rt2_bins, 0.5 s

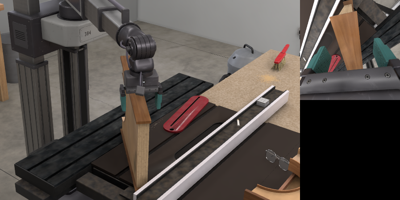R 661 -341 288, 0 0 -100, -68 -74 0, 94. Camera 1441 -1340 955, -53 71 -46, 79 61 2

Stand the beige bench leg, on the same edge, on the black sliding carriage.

0 145 112 128 128 128 128 0
